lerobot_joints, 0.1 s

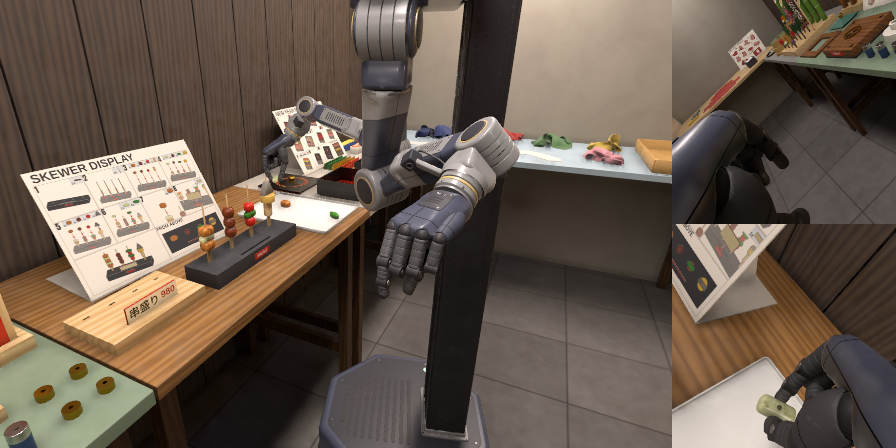R joints 30 3 -9 102 27 -78 -28, 445 -244 128, -3 16 -99, 98 19 0, 4, tips 15 33 124, 16 60 125, 7 45 64, -10 43 57, -22 41 52. L joints 80 -10 50 119 61 -87 -62, 39 499 212, 20 28 -94, -54 -77 -34, 25, tips 15 -19 124, 15 -75 126, 6 -44 74, -10 -41 66, -21 -39 59. Torso joints 690. Base. Camera 40 967 497, 16 -91 -39, -99 -17 -1
{"right_j1.pos": 30.2, "right_j2.pos": 3.4, "right_j3.pos": -8.9, "right_j4.pos": 102.3, "right_j5.pos": 26.8, "right_j6.pos": -77.7, "right_j7.pos": -28.0, "right_grip.pos": 4, "right_thumb_x.pos": 15.5, "right_thumb_y.pos": 33.3, "right_thumb_z.pos": 124.4, "right_index_x.pos": 15.9, "right_index_y.pos": 60.5, "right_index_z.pos": 125.0, "right_middle_x.pos": 6.9, "right_middle_y.pos": 44.6, "right_middle_z.pos": 64.0, "right_ring_x.pos": -10.3, "right_ring_y.pos": 42.7, "right_ring_z.pos": 57.0, "right_little_x.pos": -22.1, "right_little_y.pos": 41.5, "right_little_z.pos": 51.6, "left_j1.pos": 80.3, "left_j2.pos": -10.3, "left_j3.pos": 50.1, "left_j4.pos": 118.8, "left_j5.pos": 61.4, "left_j6.pos": -87.4, "left_j7.pos": -61.9, "left_grip.pos": 27, "left_thumb_x.pos": 15.0, "left_thumb_y.pos": -18.7, "left_thumb_z.pos": 124.2, "left_index_x.pos": 15.1, "left_index_y.pos": -74.8, "left_index_z.pos": 125.6, "left_middle_x.pos": 6.2, "left_middle_y.pos": -43.6, "left_middle_z.pos": 73.9, "left_ring_x.pos": -9.7, "left_ring_y.pos": -40.6, "left_ring_z.pos": 65.7, "left_little_x.pos": -21.0, "left_little_y.pos": -38.8, "left_little_z.pos": 59.3, "t1.pos": 689.8, "forward.pos": 0.0, "left.pos": 0.0, "turn_left.pos": 0.0}

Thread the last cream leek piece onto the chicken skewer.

{"right_j1.pos": 24.2, "right_j2.pos": 2.0, "right_j3.pos": -13.5, "right_j4.pos": 107.1, "right_j5.pos": 19.9, "right_j6.pos": -75.9, "right_j7.pos": -13.6, "right_grip.pos": 0, "right_thumb_x.pos": 16.6, "right_thumb_y.pos": 44.7, "right_thumb_z.pos": 120.3, "right_index_x.pos": 17.6, "right_index_y.pos": 50.5, "right_index_z.pos": 121.6, "right_middle_x.pos": 6.9, "right_middle_y.pos": 44.5, "right_middle_z.pos": 63.3, "right_ring_x.pos": -10.4, "right_ring_y.pos": 43.0, "right_ring_z.pos": 56.3, "right_little_x.pos": -21.8, "right_little_y.pos": 41.8, "right_little_z.pos": 51.1, "left_j1.pos": 80.3, "left_j2.pos": -10.3, "left_j3.pos": 50.1, "left_j4.pos": 118.7, "left_j5.pos": 61.4, "left_j6.pos": -87.4, "left_j7.pos": -61.9, "left_grip.pos": 27, "left_thumb_x.pos": 15.0, "left_thumb_y.pos": -18.7, "left_thumb_z.pos": 124.2, "left_index_x.pos": 15.1, "left_index_y.pos": -75.0, "left_index_z.pos": 125.6, "left_middle_x.pos": 6.2, "left_middle_y.pos": -43.7, "left_middle_z.pos": 74.1, "left_ring_x.pos": -9.8, "left_ring_y.pos": -40.6, "left_ring_z.pos": 65.8, "left_little_x.pos": -20.7, "left_little_y.pos": -38.8, "left_little_z.pos": 59.3, "t1.pos": 689.8, "forward.pos": -0.1, "left.pos": 0.0, "turn_left.pos": 0.0}
